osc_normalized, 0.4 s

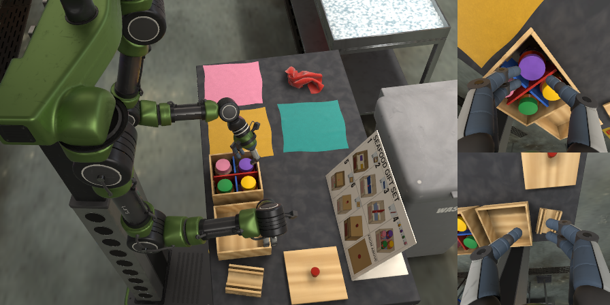R 417 -131 236, 0 0 -100, 16 -99 0, 38, tips 0 -28 145, 12 28 147, -12 27 147. L 331 221 129, 0 0 -100, 80 -61 0, 40, tips 0 29 145, 12 -29 146, -12 -28 146. Base. Camera 429 -766 1566, -9 57 -81, 100 7 -7

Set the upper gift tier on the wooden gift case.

[-0.220, 0.055, -0.345, 0.000, 0.000, 0.000, 0.65, 0.000, 0.039, -0.014, 0.000, -0.030, -0.010, 0.000, -0.028, -0.010, 0.126, -0.135, 0.053, 0.003, 0.002, -0.248, 0.55, 0.000, -0.005, 0.003, 0.000, 0.007, 0.000, 0.000, 0.010, -0.003, 0.000, 0.000, 0.000]
